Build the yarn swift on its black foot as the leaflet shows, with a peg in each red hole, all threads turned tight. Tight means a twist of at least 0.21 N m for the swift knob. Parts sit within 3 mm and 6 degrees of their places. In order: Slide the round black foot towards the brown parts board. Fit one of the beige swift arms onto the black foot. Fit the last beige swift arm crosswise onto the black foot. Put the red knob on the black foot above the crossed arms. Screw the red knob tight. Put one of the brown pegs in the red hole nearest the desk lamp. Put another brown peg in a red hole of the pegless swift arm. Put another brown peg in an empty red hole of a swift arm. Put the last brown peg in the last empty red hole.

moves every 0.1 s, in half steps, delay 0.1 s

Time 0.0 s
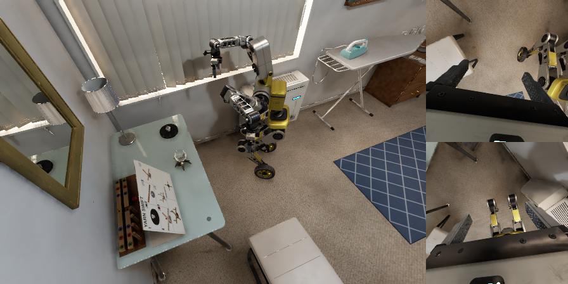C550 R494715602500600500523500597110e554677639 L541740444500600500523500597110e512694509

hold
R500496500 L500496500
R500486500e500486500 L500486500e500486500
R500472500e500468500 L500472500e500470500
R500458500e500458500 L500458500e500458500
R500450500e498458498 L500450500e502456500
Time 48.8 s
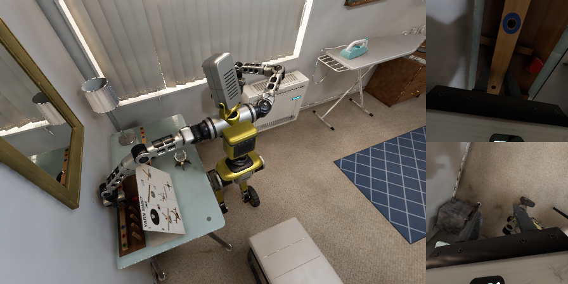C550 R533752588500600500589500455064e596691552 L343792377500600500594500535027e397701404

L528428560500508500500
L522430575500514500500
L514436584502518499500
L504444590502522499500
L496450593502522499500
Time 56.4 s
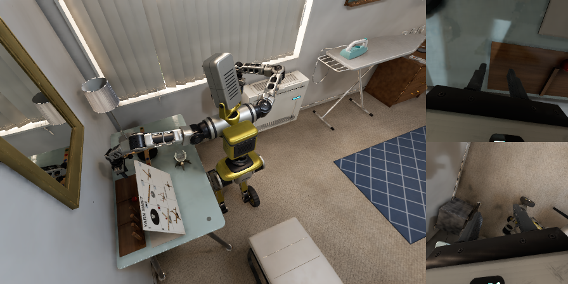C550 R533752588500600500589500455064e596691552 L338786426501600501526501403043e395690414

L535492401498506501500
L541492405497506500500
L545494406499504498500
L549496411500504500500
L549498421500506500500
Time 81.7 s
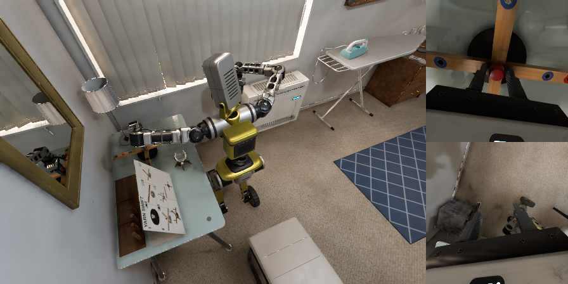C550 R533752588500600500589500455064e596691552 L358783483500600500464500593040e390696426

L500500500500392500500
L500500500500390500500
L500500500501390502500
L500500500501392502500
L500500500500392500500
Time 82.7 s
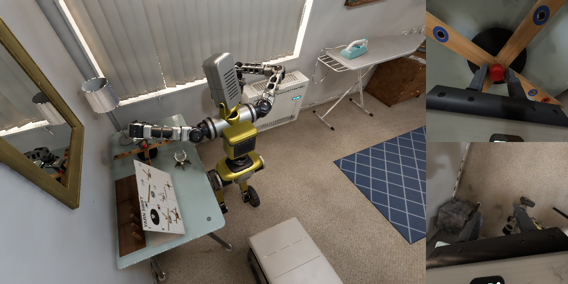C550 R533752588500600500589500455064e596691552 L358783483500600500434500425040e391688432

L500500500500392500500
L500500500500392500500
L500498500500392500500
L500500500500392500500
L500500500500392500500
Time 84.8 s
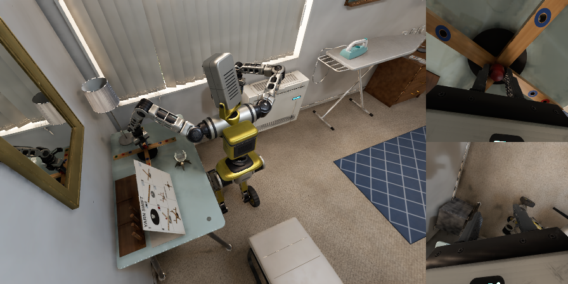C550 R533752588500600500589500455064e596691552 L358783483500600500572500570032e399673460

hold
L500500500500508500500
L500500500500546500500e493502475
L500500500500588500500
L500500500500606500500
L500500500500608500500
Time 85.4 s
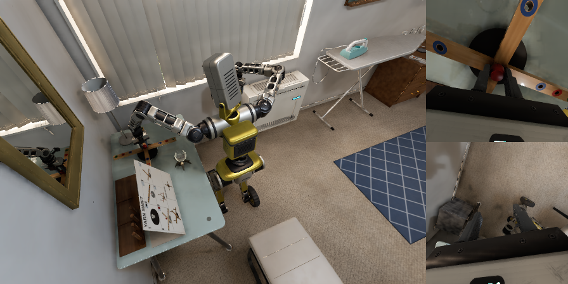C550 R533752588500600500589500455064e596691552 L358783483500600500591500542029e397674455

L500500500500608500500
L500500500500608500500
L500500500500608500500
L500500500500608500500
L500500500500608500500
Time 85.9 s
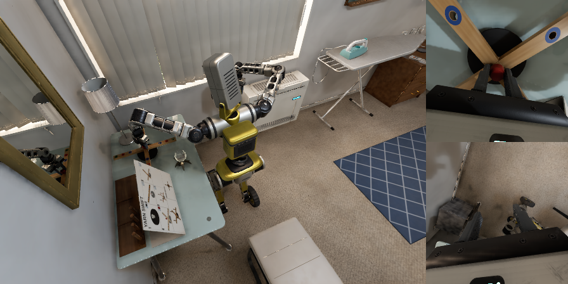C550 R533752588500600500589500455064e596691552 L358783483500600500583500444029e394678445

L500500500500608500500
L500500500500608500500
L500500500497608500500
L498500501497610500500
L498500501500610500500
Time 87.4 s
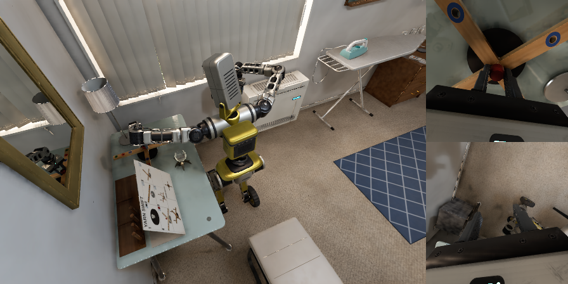C550 R533752588500600500589500455064e596691552 L358783483500600500415500552029e390694427

L501500502498608501500
L501500502498610501500
L501500502499610498500
L501500502499602498500
L503500500499564498500
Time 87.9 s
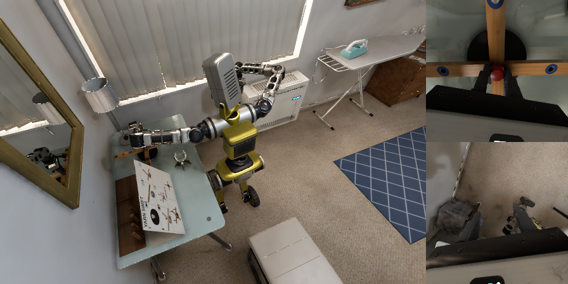C550 R533752588500600500589500455064e596691552 L358783483500600500500500600029e390697426

hold
hold
hold
L503500500500500500511
hold
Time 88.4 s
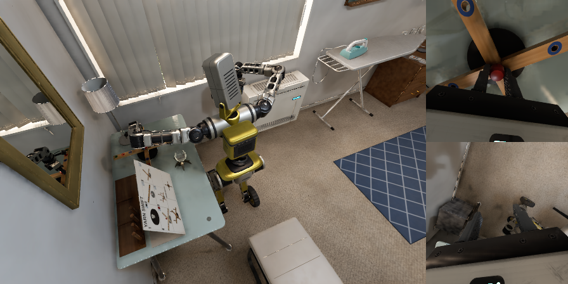C550 R533752588500600500589500455064e596691552 L358783483500600500528500596029e390697426

hold
L499500498
L499500498500476500500
L500500500500432500500
L500500500500402500500e499496506
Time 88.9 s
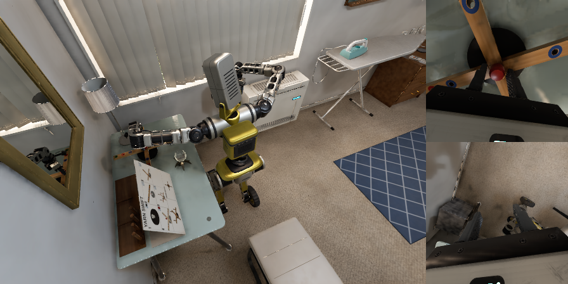C550 R533752588500600500589500455064e596691552 L358783483500600501515499599040e390697425

L500500500500394500500
L500500500500394500500
L500498500500394500500
L500500500500394500500
L500500500500394500500
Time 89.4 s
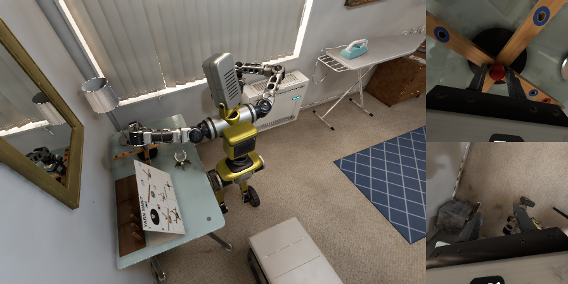C550 R533752588500600500589500455064e596691552 L358783483500600500425500566040e390694427

L500500500500394500500e501492504
L500500500501394502500
L500500500501394502500
L500498500500394500500
L500500500500392500500
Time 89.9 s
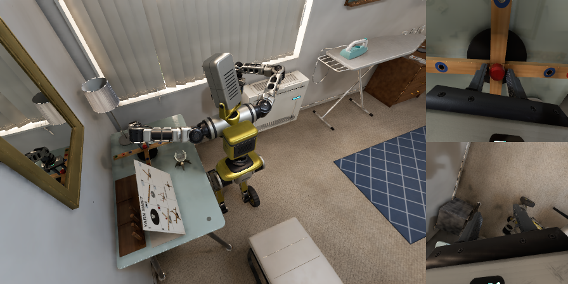C550 R533752588500600500589500455064e596691552 L358783483500600500404500472040e390691429

L500500500500392500500
L500500500500394500500
L500500500500394500500
L500500500501394502500
L500500500501394502500
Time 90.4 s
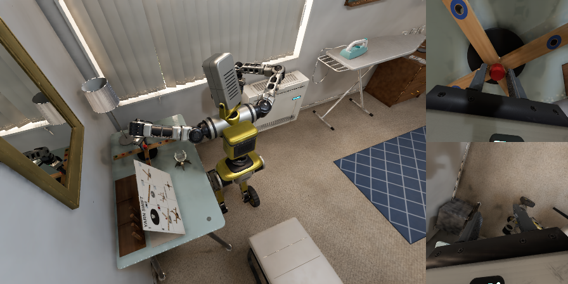C550 R533752588500600500589500455064e596691552 L358783483500600500473500404040e391686434

L500500500500394500500
L500500500500394500500
L498500501500394500500
L500500500500394500500
L500500500500394500500
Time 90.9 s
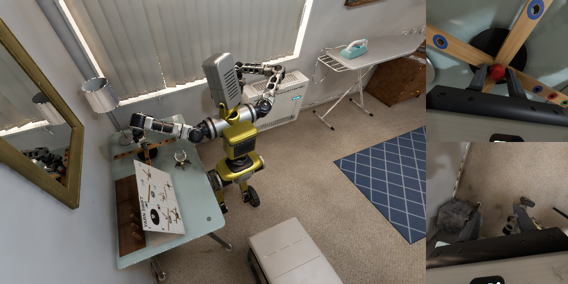C550 R533752588500600500589500455064e596691552 L358783483500600500567500425040e393680441

L500498500500394500500
L500500500500394500500
L500500500501394502500
L500500500501418502500
L500500500500462500500
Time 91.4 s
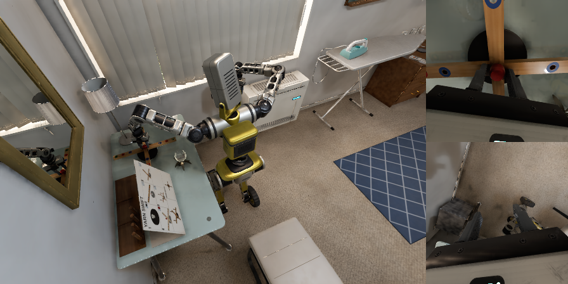C550 R533752588500600500589500455064e596691552 L358783483500600500600500507040e396675451

L500500500
hold
hold
L500500500500500500460
hold
hold
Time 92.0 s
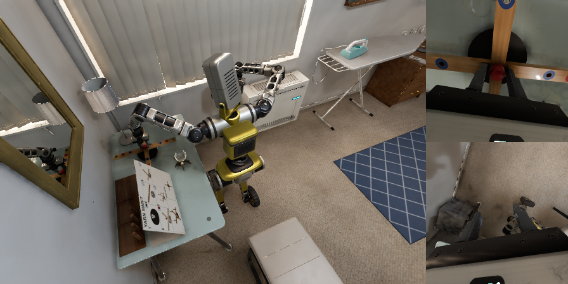C550 R533752588500600500589500455064e596691552 L358783483500600500597500524036e397675453

hold
L500500500500524500500
L500500500500564500500e490510469
L500500500500590500500
L500500500500598500500
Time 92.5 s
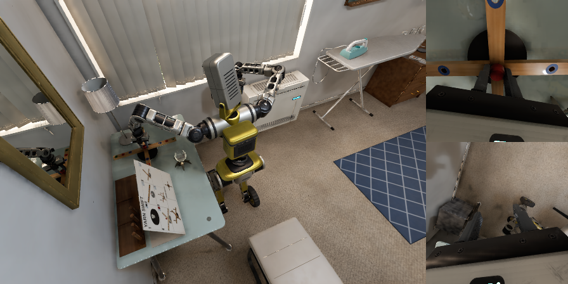C550 R533752588500600500589500455064e596691552 L358783483500600500600500501029e396676450

L500500500499600498500
L500500500499600498500
L500500500500600500500
L500500500500600500500
L500500500499600498500
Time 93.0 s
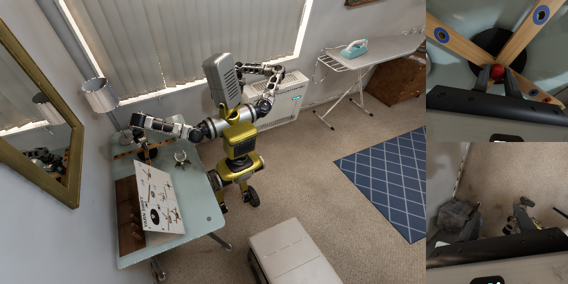C550 R533752588500600500589500455064e596691552 L358783483499600500560500420029e393680441

L500500500499600498500
L498500501499600498500
L498500501500600500500
L498500501500600500500
L498500501500602500500
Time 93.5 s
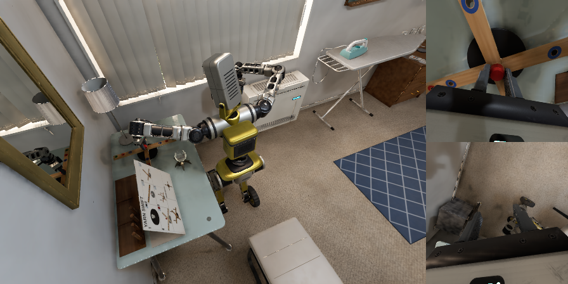C550 R533752588500600500589500455064e596691552 L358783483500600500470500405029e391686434

L498500501500602500500
L498500501500600500500
L498500501500600500500
L500500503500600500500
L500500503500600500500
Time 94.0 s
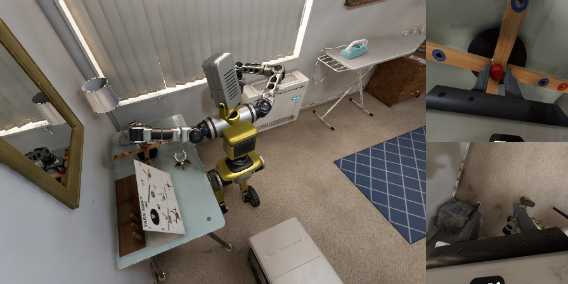C550 R533752588500600500589500455064e596691552 L358783483500600500405500469029e390691429

L501500502500602500500
L500500500500580500500
L500500500500540500500
hold
hold
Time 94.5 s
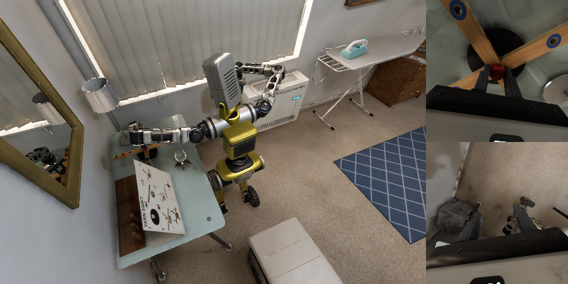C550 R533752588500600500589500455064e596691552 L358783483500600500408500540028e390694428

L500500500500524500500
L500500500500544500500
L500500500500534500500
hold
hold
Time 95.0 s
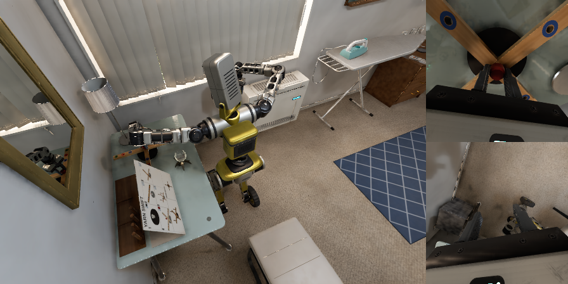C550 R533752588500600500589500455064e596691552 L358783483500600500418500557028e390694427

L500500500498504501512
hold
hold
hold
L500496500
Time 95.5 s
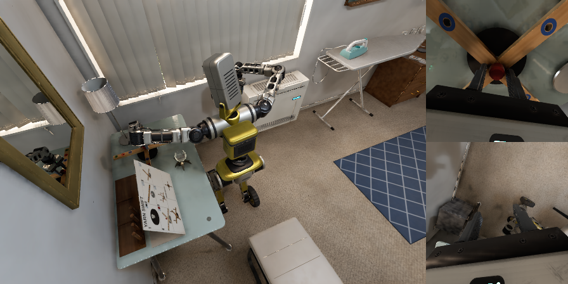C550 R533752588500600500589500455064e596691552 L358783483499600500419500559040e390694427

L500474500
L498454494500498500500
L488454466497490503500
L479468437493480504500e513496456
L474474418491472505500e517468468
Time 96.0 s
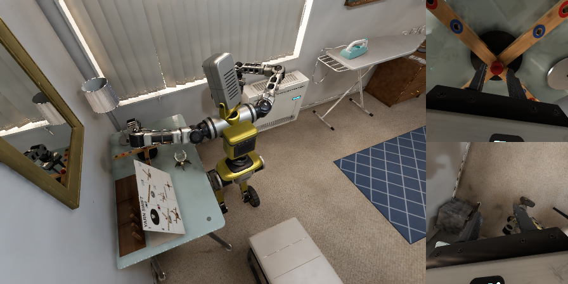C550 R533752588500600500589500455064e596691552 L357775480498600499418499557040e391694422

L472474406489470506500e522450474
L474476399487468506500e525446480
L477482397485468504500
L479486396485468504500
L482490396487470503500
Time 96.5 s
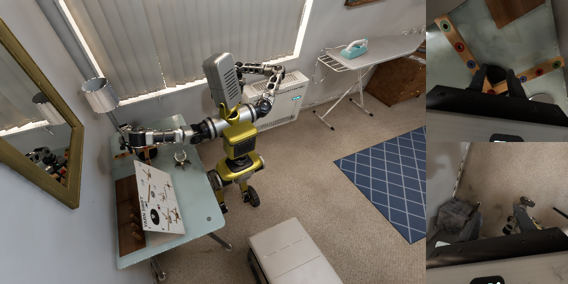C550 R533752588500600500589500455064e596691552 L350769455496599488405500532040e397682415

L485494396487470503500
L487498396486468501500
L493500397486468501500
L497502396486470501500
L503504397486470499500
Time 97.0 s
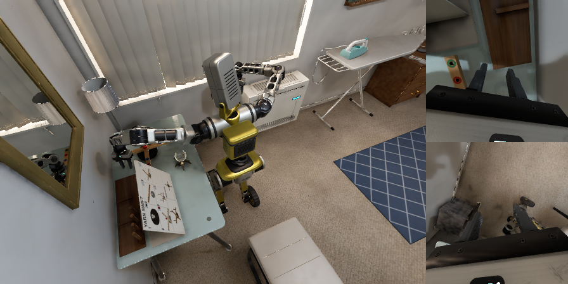C550 R533752588500600500589500455064e596691552 L346768426499597475400500502040e401677412

L507506396487468497500
L517508398487468497500
L527510400486470499500
L534510402486470496500
L538510404486470496500
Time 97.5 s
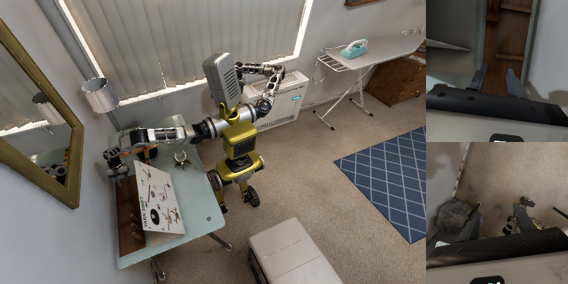C550 R533752588500600500589500455064e596691552 L350770398510593465404500473040e403676409

L545512406488470495500
L549510411488470495500
L546510424491472495500
L539508440492478496500
L523504465495488497500
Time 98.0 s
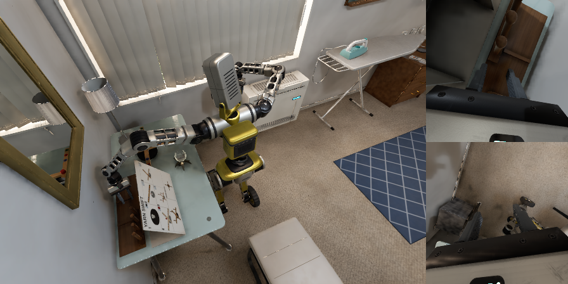C550 R533752588500600500589500455064e596691552 L362773373525588460415500447040e403679407

L508500488
L502500499
hold
hold
L505514491
L513532481
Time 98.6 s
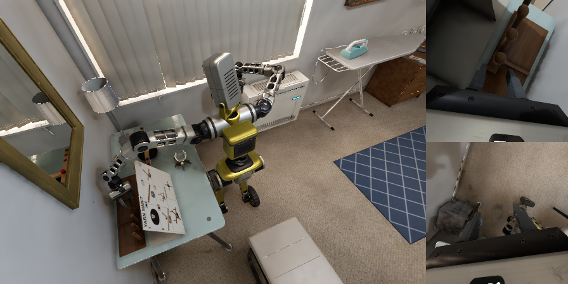C550 R533752588500600500589500455064e596691552 L365773369529587459418500442040e403680406

L516542479
L515542480
L512536483
L510528487
L505516493
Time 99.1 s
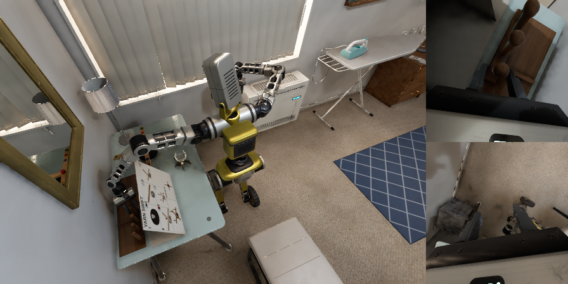C550 R533752588500600500589500455064e596691552 L368783364529587459418500442040e401685405

hold
L500500500
hold
L500500500500500500460
hold
hold
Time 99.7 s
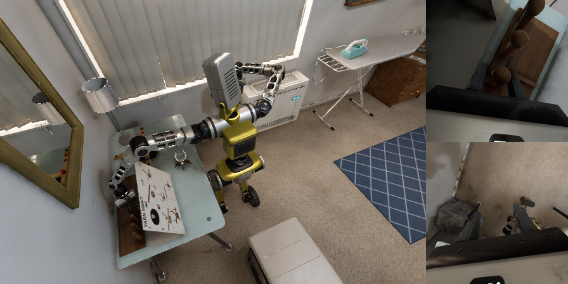C550 R533752588500600500589500455064e596691552 L369785363529587459418500442036e400686405

hold
L500498500
L500480500
L498458501
L481446515500512500500
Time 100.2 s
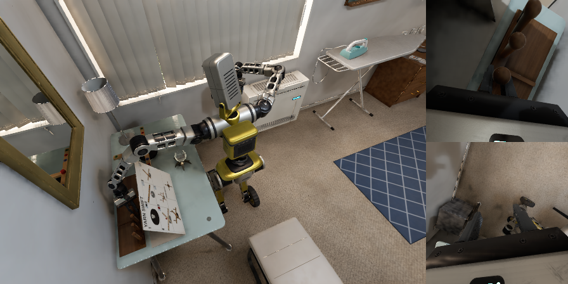C550 R533752588500600500589500455064e596691552 L369782363528587459418500442015e401685405

L461442535500526500500
L447440546500534500500
L444438548499536498500
L445438553500538500500
L446442557500538500500
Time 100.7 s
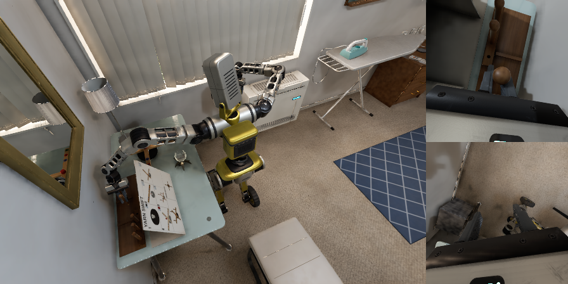C550 R533752588500600500589500455064e596691552 L357766373517587453406500466015e404675408

L447448564500538500500
L449454570500538500500
L453458578500538500500
L456464582500538500500
L459472585500538500500
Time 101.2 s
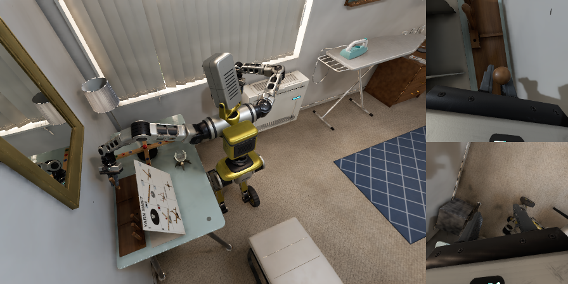C550 R533752588500600500589500455064e596691552 L345753390500586450400500499015e406668413

L461476589502538499500
L466480590502538499500
L468484593500538500500
L472490595501538502500
L476496597501538502500
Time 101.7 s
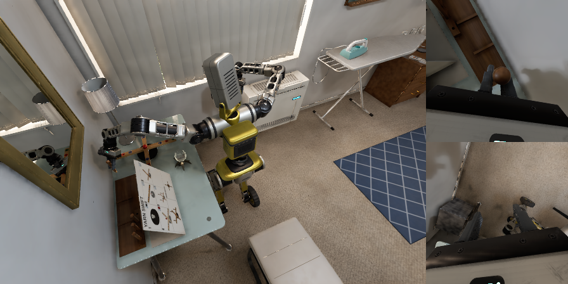C550 R533752588500600500589500455064e596691552 L334746418481586453408500538015e404667419

L480500599500538500500
L484504601500538500500
L487508601500540500500
L490510599502540499500
L494514600503538500500
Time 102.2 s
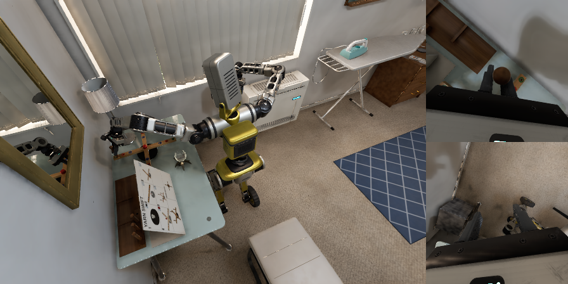C550 R533752588500600500589500455064e596691552 L329747445466586463428501569015e401668426

L497518601501538502500
L500520601500538500500
L502520600500538500500
L506522599502540499500
L510524598502540499500
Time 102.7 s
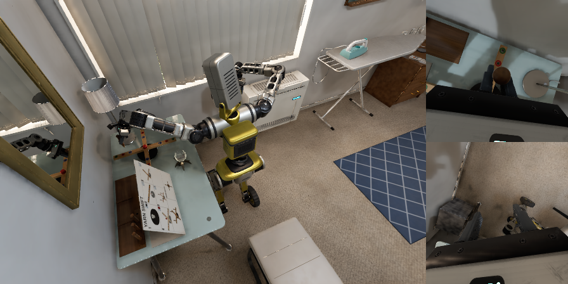C550 R533752588500600500589500455064e596691552 L329752473455586478457501590015e397672436

L513524598501538502500
L517526597501538502500
L523530595502538499500
L529530592502540499500
L535532590500540500500
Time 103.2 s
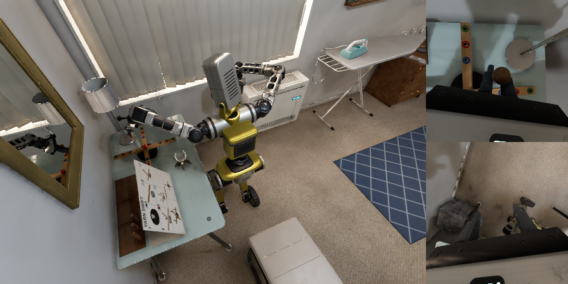C550 R533752588500600500589500455064e596691552 L334760499450587496492500600015e396675448

L538532588500538500500
L538530578500534500500
L532526567502530499500
L520516540502518499500
L507506515
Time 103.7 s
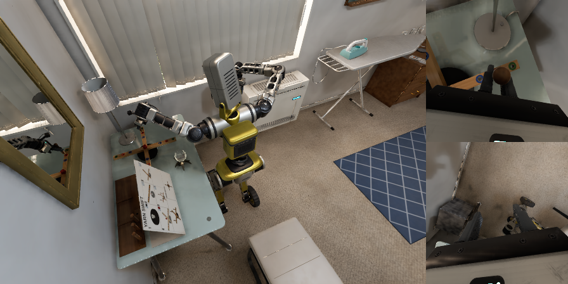C550 R533752588500600500589500455064e596691552 L344768520452587512524500597015e396679460

hold
L500498500500500500500
L499500498
L499504498
L499510498
L494514499
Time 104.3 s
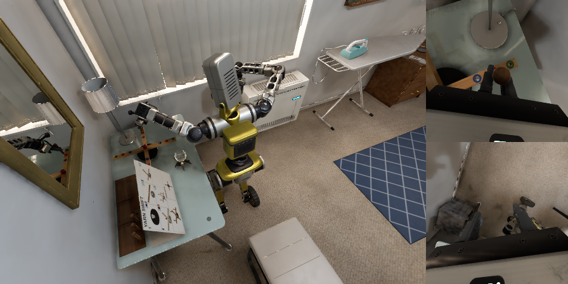C550 R533752588500600500589500455064e596691552 L344769521452587512525500597015e396679461

L490514500
L494514499
L500514500
L502518499
L500520500
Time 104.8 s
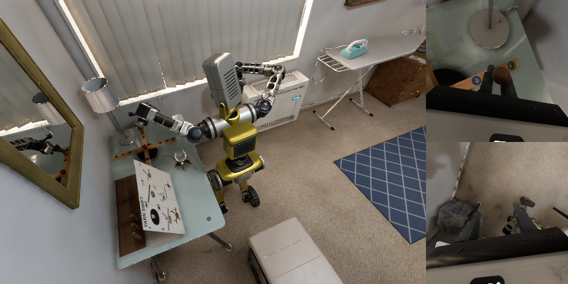C550 R533752588500600500589500455064e596691552 L343773521452587512525500597015e395682462

L500512500
hold
hold
L500500500500500500525
hold
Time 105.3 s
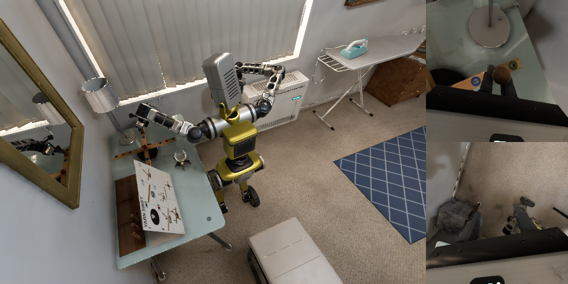C550 R533752588500600500589500455064e596691552 L343775521452587512525500597015e395683463

hold
hold
L504490499
L517468496
L534456482500498500500e503468459
L555468457500490500500e502468446
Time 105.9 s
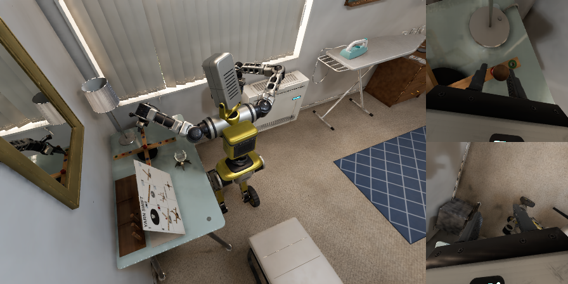C550 R533752588500600500589500455064e596691552 L344772520452587512525500597040e396680462

L556486433500480500500
L537492416500472500500
L512492405499464498500
L495494403499462498500
L487496405500462500500
